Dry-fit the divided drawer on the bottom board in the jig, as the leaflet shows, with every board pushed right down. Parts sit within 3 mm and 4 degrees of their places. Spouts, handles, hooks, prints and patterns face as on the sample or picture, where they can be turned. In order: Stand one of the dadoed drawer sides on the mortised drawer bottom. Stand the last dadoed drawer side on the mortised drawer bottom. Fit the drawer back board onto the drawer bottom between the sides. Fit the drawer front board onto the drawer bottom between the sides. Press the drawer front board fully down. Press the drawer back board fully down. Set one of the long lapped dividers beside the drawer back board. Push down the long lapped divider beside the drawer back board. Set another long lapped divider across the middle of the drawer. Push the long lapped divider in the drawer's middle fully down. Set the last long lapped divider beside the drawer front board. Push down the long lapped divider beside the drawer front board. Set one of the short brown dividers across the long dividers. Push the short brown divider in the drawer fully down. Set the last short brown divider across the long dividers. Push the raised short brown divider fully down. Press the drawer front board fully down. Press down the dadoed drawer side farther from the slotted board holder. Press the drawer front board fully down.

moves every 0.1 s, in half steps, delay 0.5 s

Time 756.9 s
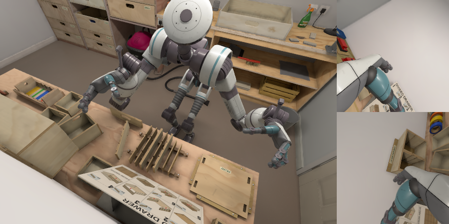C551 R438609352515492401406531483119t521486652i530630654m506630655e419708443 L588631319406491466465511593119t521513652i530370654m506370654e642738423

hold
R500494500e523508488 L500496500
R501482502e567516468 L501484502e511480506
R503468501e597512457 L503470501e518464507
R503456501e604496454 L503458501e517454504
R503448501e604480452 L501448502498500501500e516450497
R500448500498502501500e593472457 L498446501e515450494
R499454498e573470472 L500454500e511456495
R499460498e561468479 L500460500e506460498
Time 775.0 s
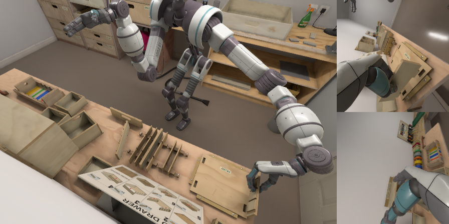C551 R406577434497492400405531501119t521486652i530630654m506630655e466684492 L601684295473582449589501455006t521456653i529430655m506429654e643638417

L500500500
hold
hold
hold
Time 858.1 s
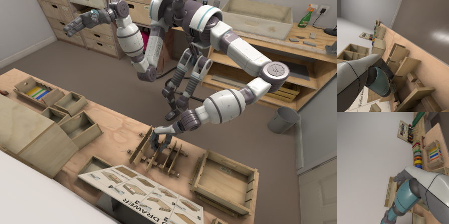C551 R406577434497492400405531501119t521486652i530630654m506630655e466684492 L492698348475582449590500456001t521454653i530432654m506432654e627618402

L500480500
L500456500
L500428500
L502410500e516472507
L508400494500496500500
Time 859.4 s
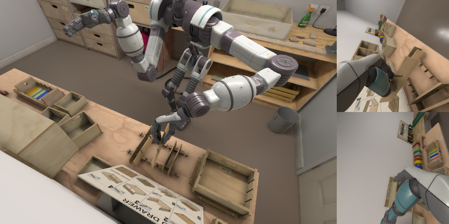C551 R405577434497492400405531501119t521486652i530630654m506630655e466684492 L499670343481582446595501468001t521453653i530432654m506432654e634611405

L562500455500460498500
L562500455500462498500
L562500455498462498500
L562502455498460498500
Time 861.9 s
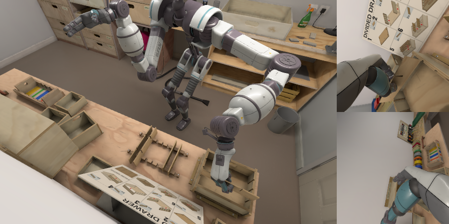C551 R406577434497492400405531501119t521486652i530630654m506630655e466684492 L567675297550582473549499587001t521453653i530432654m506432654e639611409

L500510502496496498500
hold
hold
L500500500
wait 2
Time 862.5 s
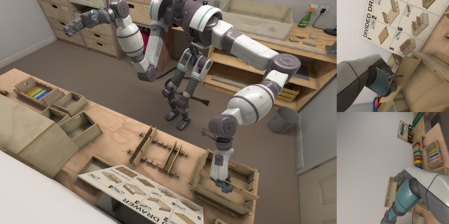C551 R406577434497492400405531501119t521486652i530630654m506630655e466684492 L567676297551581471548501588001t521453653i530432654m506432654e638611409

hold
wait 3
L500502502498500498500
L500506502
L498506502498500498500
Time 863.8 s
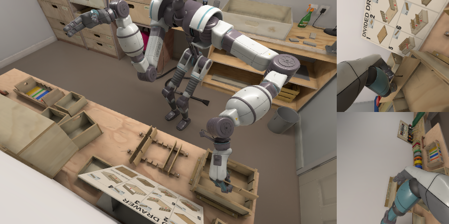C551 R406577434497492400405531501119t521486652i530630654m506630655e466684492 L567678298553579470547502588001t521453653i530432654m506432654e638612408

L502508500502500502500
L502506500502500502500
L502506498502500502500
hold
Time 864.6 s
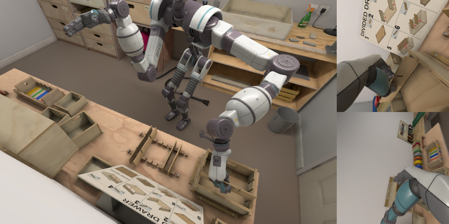C551 R406577434497492400405531501119t521486652i530630654m506630655e466684492 L567680298552581471546502589000t521453653i530432654m506432654e638612408

hold
Lt501484495i499511496
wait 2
L502514500500500502500t502476490i499516493m501509496
L502526500t503472488i499519491m501510495
L502534498t504471487m501511495
L502536498t504471488
L502536498
L502532498
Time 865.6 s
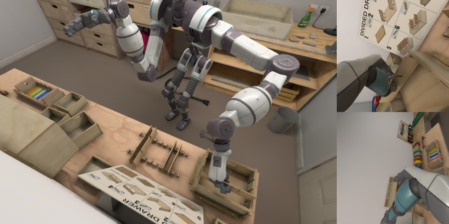C551 R405577434497492400405531501119t521486652i530630654m506630655e466684492 L567681298551581472547502588000t521453653i530432654m506432654e638612408

L502520498
hold
hold
hold
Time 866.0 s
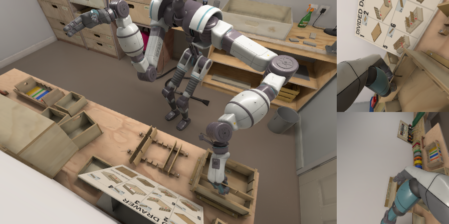C551 R405577434497492400405531501119t521486652i530630654m506630655e466684492 L567687298551581471547502588000t520452652i527433654m506432654e637613408

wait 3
Lt502485495i501510497m500505498
Lt501500500i500501500m500501500
Lt500501500i500499500m500499500
hold
L502502500t500500499i500499499m500499499
Lm500499500
Lt500504500i499496500m500495500
Li499495500
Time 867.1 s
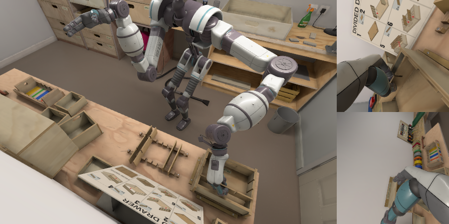C551 R405577435497492400405531501119t521486652i530630654m506630655e466684492 L567690298551581471547502588001t520454653i527432654m506432655e636614407

Li500497500m500496500
Lt501501500i502498500
Li502499501m500499500
Li502499501
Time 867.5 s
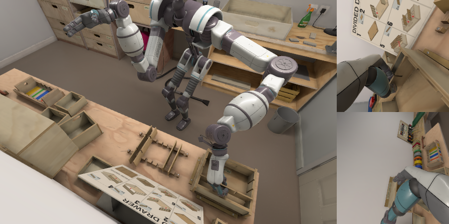C551 R406577434497492400405531501119t521486652i530630654m506630655e466684492 L567690298551581472547502588004t520455652i527430654m506430654e637614407

Lt501501501
Li501500500
L500488500
L500470500
L500456500t500496500i500504500m500503500
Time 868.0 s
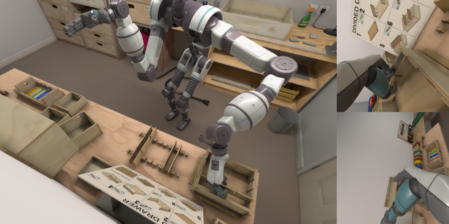C551 R406577434497492400405531501119t521486652i530630654m506630655e466684492 L567690298551581472546502589013t521458652i528425654m506425654e637614407

L500454500t500494500i500505500m500505500
L504466500t500494500i500505500
L510484501502498500500t500495500i500505500m500505500
L514496503t500495500i500505500m500505500
L516502503502496500500t500495500i500505500m500505500
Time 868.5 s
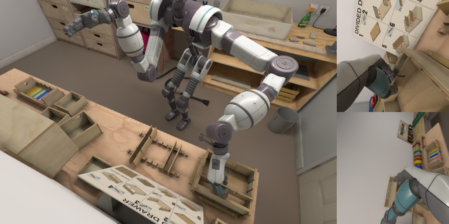C551 R406577434497492400405531501119t521486652i530630654m506630655e466684492 L567686298551581472547502589014t521459653i530425655m506425654e637613408

L512508503t500497499i500502499m500501500
L506518500t501491497i500507498m500503499
L502526498
L500530498t500496499i500504499m500501500
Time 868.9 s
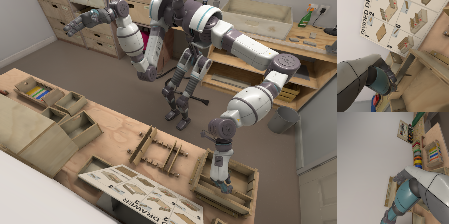C551 R406577434497492400405531501119t521486652i530630654m506630655e466684492 L569680298551582472546502589001t522452654i530432655m506431654e639612409

L500534500
L500534500
L500524500
L502514500t500497499i500502499
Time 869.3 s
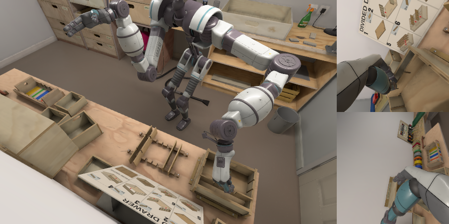C551 R406577434497492400405531501119t521486652i530630654m506630655e466684492 L571683298551582474544501590000t521449653i530435655m506435654e639612409

hold
L502514498502500498500
hold
hold
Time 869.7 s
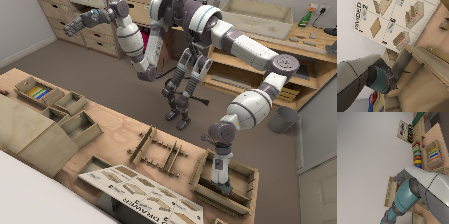C551 R406577434497492400405531501119t521486652i530630654m506630655e466684492 L571688298551582473544501590000t521450653i530436654m506436654e638613409

hold
L502494500
L500472500i501501500
L488442505500506500500
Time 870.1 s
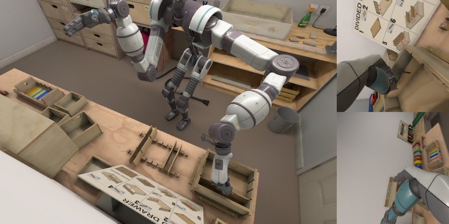C551 R405576435497492400405531501119t521486652i530630654m506630655e466684492 L571688298551582473544501590000t521450653i530436654m506436654e638613409

L473428519500514500500
L452450536500524500500t500501499i500499500m500497500
L432482544502532500500t500507500i500494500m500493500
L421500548502536500500t500510500i500487501m500490500
L421502548500538500500i499491500
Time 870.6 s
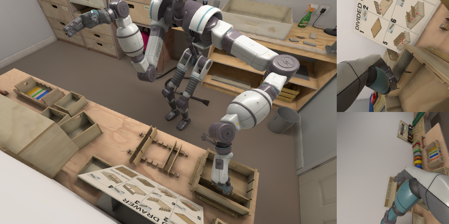C551 R406577434497492400405531501119t521486652i530630654m506630655e466684492 L571686298552582474544501590000t521449653i530435655m506436654e639613409

L423502552500538500500
L423502552502538500500t501501500i499501499
L423500550502538500500
L423502550502538502500
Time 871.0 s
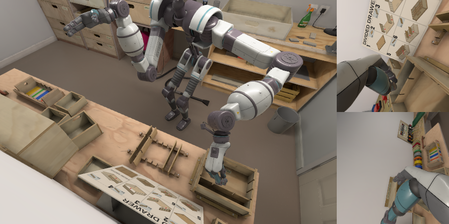C551 R406576435497492400405531501119t521486652i530630654m506630655e466684492 L561675305546582465559501581000t521451653i531433655m506433654e642610411

L423502550500538502500
L423502550500538500500
L423502548502538500500
L421502548502538502500e483504485
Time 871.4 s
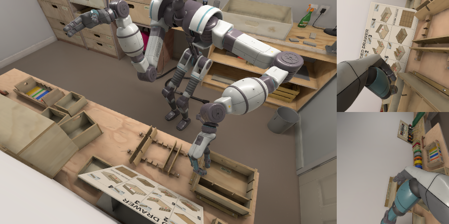C551 R406577434497492400405531501119t521486652i530630654m506630655e466684492 L543675315536581454579500561014t521459653i530424655m506425654e642610411

L423502548502538502500e479502483
L423500548502538500500
L423502548502538500500
L423502548500538500500
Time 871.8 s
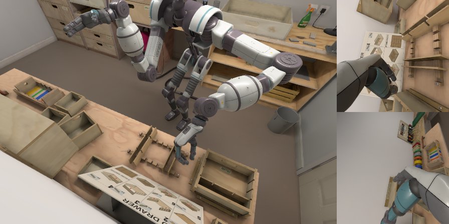C551 R406577434497492400405531501119t521486652i530630654m506630655e466684492 L528675324523581446592500540014t521459653i529425654m506425654e641611410

L423502548500538500500
L425502546502536500500
L425502546502536502500
L425506546502536502500
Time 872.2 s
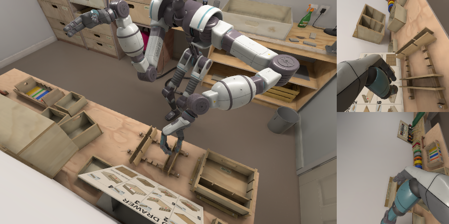C551 R406577434497492400405531501119t521486652i530630654m506630655e466685492 L508676336505582442600500508014t521459653i529425654m506425654e636612407

L438524537500532500500e457512478
L452544528500524500500e463512482
L473548517502514500500
L492542506
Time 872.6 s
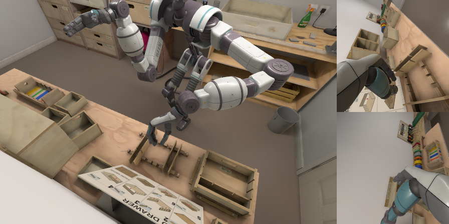C551 R406577434497492400405531501119t521486652i530630654m506630655e466684492 L491676347489582443598499480014t521459653i529425654m506425654e629615402

L500526502
hold
hold
hold
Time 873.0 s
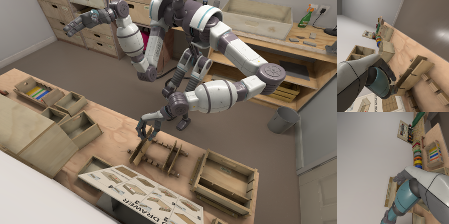C551 R405577434497492400405531501119t521486652i530630654m506630655e466684492 L477681355476582447591500458014t521459653i529425654m506425654e620618398

hold
hold
L500514498498500502500
L500528496
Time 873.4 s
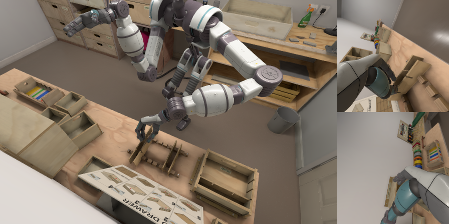C551 R406577434497492400405531501119t521486652i530630654m506630655e466684492 L475687356475582448590500456014t521459653i529425654m506425654e618620397

L500538496
L500540496
L504536498
L506530498
L502520500i501497501
hold
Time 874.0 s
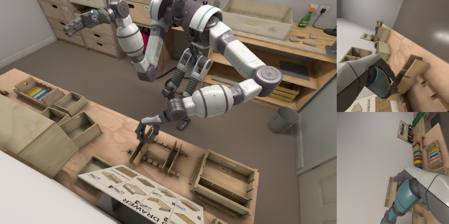C551 R406577434497492400405531501119t521486652i530630654m506630655e466684492 L475690356474581448590500456014t521459653i529425654m506425654e618621397

Li501497501m500497501
hold
L498506502498500498500i500496501m500496502
hold
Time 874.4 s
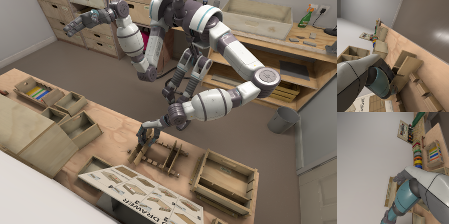C551 R406577434497492400405531501119t521486652i530630654m506630655e466684492 L476696355474581448590500456012t521459653i529427654m506425654e618623397

Li500496501m500495502
Li500496501
hold
Lt500498500i500502500m500501501
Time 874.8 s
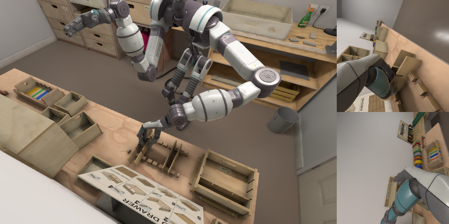C551 R406576434497492400405531501119t521486652i530630654m506630655e466684492 L477697355473581448590501456012t521459653i530427654m506427653e618623397

Lt500496500i500505500m500504500
Li500505500m500504500
Lt500496501i500506500m500504501
L498502500t500501500i500506500m500499501
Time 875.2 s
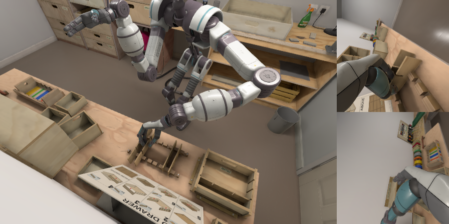C551 R406576434497492400405531501119t521486652i530630654m506630655e466684492 L477697355473581447590501456013t521459653i530426655m506426654e618623397

Lt500498499i500502499m500499500
Lt501491496i500505497m500502498
Lt502484495i500507496m501504498
Lt502484495i500509496
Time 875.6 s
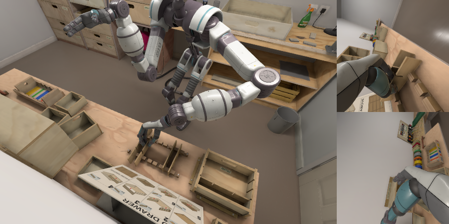C551 R406577434497492400405531501119t521486652i530630654m506630655e466684492 L476697355474581447590501456005t521456653i530429655m506431654e618623397

Li499510496m500504498
hold
Lt501487496i499509497
Lt501490497i500507498m500503499
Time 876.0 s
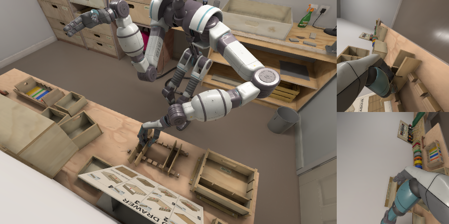C551 R406577434497492400405531501119t521486652i530630654m506630655e466684492 L476698355474581447590500456003t521455653i530433654m506432654e617623397

L500492500
L500472500
L500446500
L500420500
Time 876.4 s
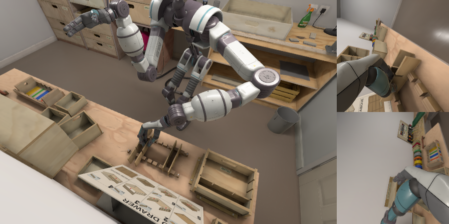C551 R406577434497492400405531501119t521486652i530630654m506630655e466684492 L476698355474581447590500456001t521454652i529433654m505432653e617623397

L504406498500498500500e514468503
L514400493500494500500
L531416484502486500500
L558456471502472500500t502488496i500508497m501504498
L576486462500464500500t502487496i500509497
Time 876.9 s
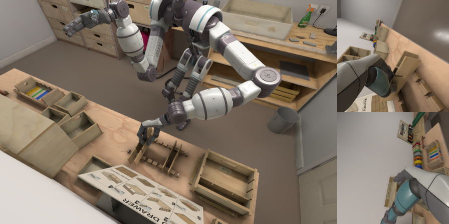C551 R406577434497492400405531501119t521486652i530630654m506630655e466684492 L476692355474581447590500456001t521454652i530432654m505432654e618622397

L584498458500462500500t502488496i499508497
L582500458500462500500t501490497i499507497
L580500458500460500500
L580500458500460498500t501489497
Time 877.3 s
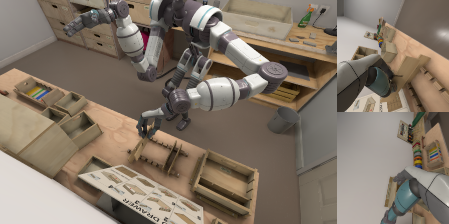C551 R405577434497492400405531501119t521486652i530630654m506630655e466684492 L480672353477581446592500461001t521454652i530432654m505432654e623616399

L580500460500462498500t501490497
L580500458498462500500t502488496
L580500458498462500500t502487496i500509497m500505498
L582500458500462498500t502485495i500510496
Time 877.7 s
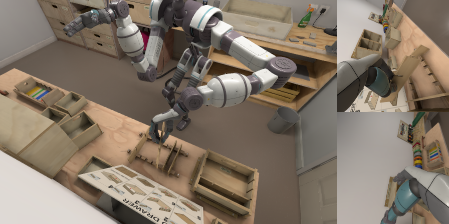C551 R406577434497492400405531501119t521486652i530630654m506630655e466684492 L498670344493581442599501488001t522454652i530433654m506432654e634613405

L582500458500462498500
L580500456500462500500t502485495i499511496m500506497
L580500456500460500500i499510496
L582500456500460498500
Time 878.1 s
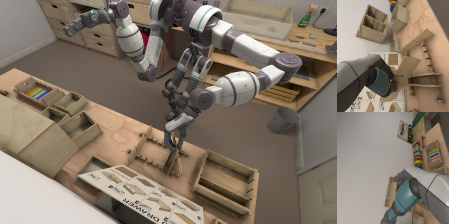C551 R406577434497492400405531501119t521486652i530630654m506630655e466684492 L516670335510581443598501518001t522454653i530432654m506432654e641610411

L580500458498462498500
L580500456498462498500
L580500456500462498500
L580500456500462498500
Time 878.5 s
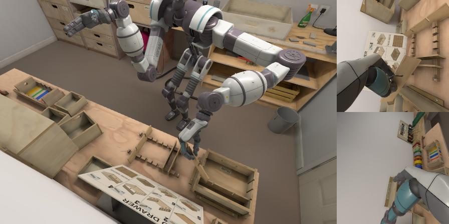C551 R406577434497492400405531501119t521486652i530630654m506630655e466684492 L535670326525582448589500545001t522454652i530433654m506432654e645608414

L576502458500464498500
L560510467500472500500
L535524480500484500500
L517528491500492498500t501487496i500509497
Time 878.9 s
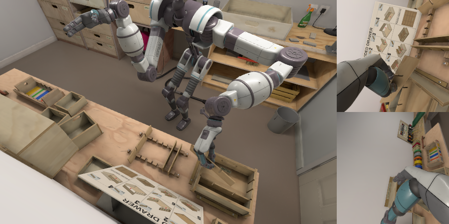C551 R406577434497492400405531501119t521486652i530630654m506630655e466684492 L554670317540582458572500569001t522454653i530433654m505433654e647607416

Lt501488496i500508497m501505498
Lt501490497i500507498m501504498
hold
hold
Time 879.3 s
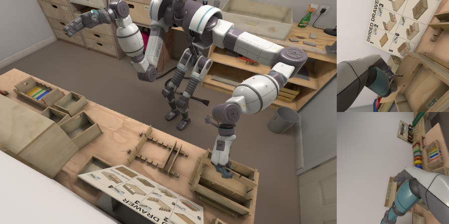C551 R406577434497492400405531501119t521486652i530630654m506630655e466684492 L569670309549582469554500584001t522454653i530433654m505433654e647607416

hold
hold
hold
L500504502496500500500
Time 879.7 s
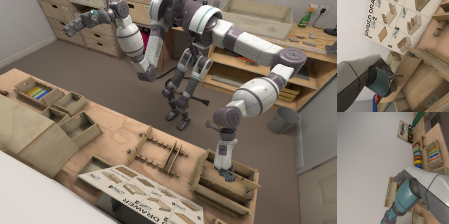C551 R406577434497492400405531501119t521486652i530630654m506630655e466684492 L572674308551582472549499587001t522454653i530432654m506432654e646607415

L500508502494498502500
L502510502496498502500
L502508500496498502500
L500508500496500500500
L498508502
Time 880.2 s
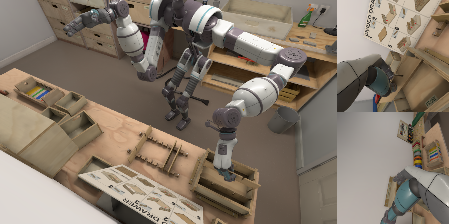C551 R406577434497492400405531501119t521486652i530630654m506630655e466684492 L572674308551581472549500587001t522454653i530433655m506432654e646607415

L498508502498500498500
L498506502
L496506502500500498500
L496504502
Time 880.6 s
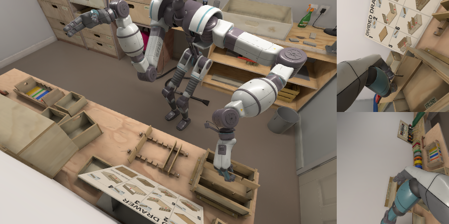C551 R406577434497492400405531501119t521486652i530630654m506630655e466684492 L572676308550581469548504588001t522454653i530433655m506432654e647607415

L496506502502500502500t502488497m500505498
L498506502t502487496i499509497
L500508500502500502500t502485495i499510496m500506497
L500508498502500504500t502484495
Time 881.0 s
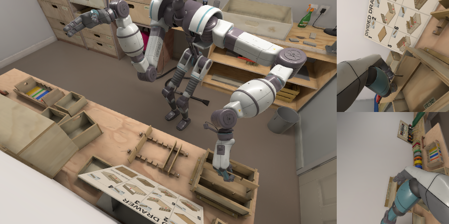C551 R406577434497492400405531501119t521486652i530630654m506630655e466684492 L572678308551580468548504588001t522454653i530433655m506432654e646607415

L502508498
L502506500
Lt502487496i500508497
Lt502490497i500507498m501504498
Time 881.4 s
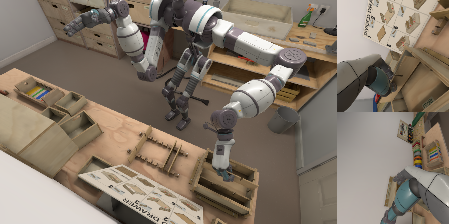C551 R406577434497492400405531501119t521486652i530630654m506630655e466684492 L572679308551580469548504588001t521454653i530433655m506432654e646608415

hold
Li500507497
Lm500505498
hold
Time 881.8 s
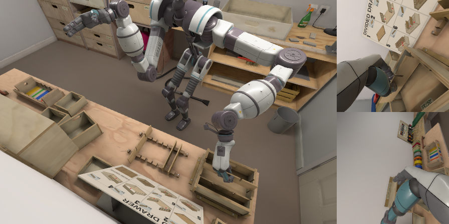C551 R406577434497492400405531501119t521486652i530630654m506630655e466684492 L572680308549582470548504588001t521454653i530433655m505433654e646608415

hold
L500512498t502484494i499511496m501507497
L500526498502500500500t502480493i499513495m501508496
L500534500t503479492i499514494
L500536500t503476490i499516493m500509495
L500534500t504473489i499518492m500510495
L500530500t504472488i499519492
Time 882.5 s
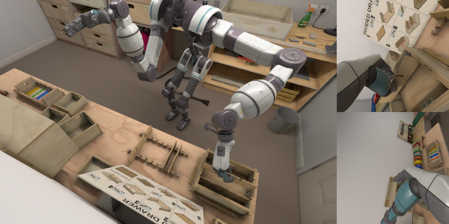C551 R406577434497492400405531501119t521486652i530630654m506630655e466684492 L572680308549582470548504588001t522454653i530432654m506432654e646608415

L500518500m501511495
hold
Lt503475490i499517493m501510495
Lt503481493i499513495m500508496
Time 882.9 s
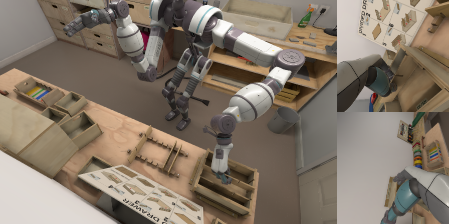C551 R406577434497492400405531501119t521486652i530630654m506630655e466684492 L572687308549582470548503588000t522453653i530433654m506433653e645609414

Lt503478491i498515493m500509495
Lt503475490i498517493m500510495
Lt503480493i499513495m501508496
Li500512495
hold
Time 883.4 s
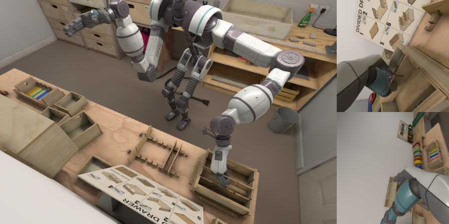C551 R406577434497492400405531501119t521486652i530630654m506630655e466684492 L572690308549582470548503588000t522453653i531433655m506433654e645610414

hold
Lt501490497i500506498m500504498
Lt499500500i499500500m499500500
Lt500501500i500499500m500499500
hold
Lt500500499i500499500m500499500
Lt500501500m500499500
Lt500504500i500495500m500495500
Lt500505500i500494500m500495500
